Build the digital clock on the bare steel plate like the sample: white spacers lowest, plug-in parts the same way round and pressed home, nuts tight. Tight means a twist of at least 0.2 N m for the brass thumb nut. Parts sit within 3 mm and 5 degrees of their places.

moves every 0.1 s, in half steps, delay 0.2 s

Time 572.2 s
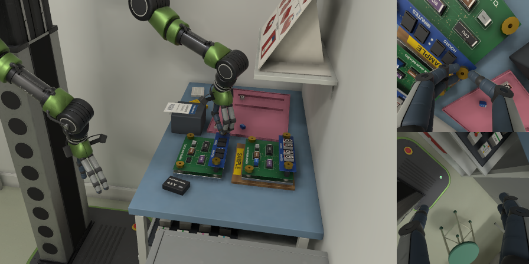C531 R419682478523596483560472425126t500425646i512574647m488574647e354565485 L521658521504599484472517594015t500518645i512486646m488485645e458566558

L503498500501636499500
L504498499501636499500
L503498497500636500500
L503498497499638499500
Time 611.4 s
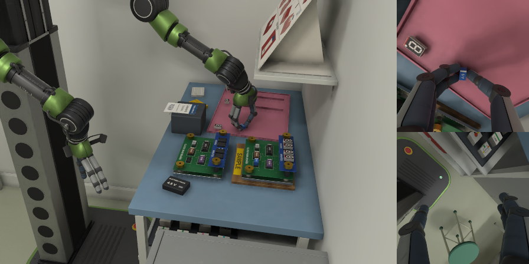C531 R419682478523596483560472425126t500425646i512574647m488574647e354565485 L541672551499600500589500545010t500514646i512487647m488487647e459569570

Lt500493496i500504497m500504497
Lt500490496i500506497m500505497
Lm500506497
Li500507497m500507497
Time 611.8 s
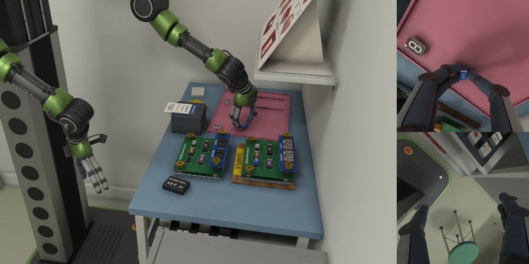C531 R419682478523596483560472425126t500425646i512574647m488574647e354565485 L541672551499600500589500545008t500513645i512488647m488488647e459569570

hold
hold
L493476496
L482452487501504499500
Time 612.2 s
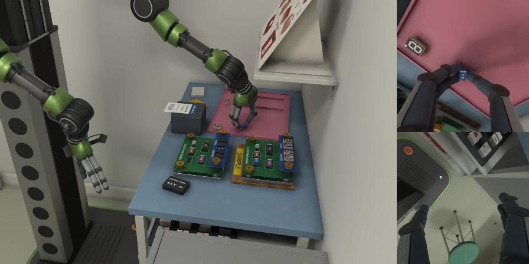C531 R419682478523596483560472425126t500425646i512574647m488574647e354565485 L541672551499600500589500545007t500513645i512488646m488488647e459569570

L452434463499514499500
L422432439499524499500
L397440419500530500500
L388448408500534500500
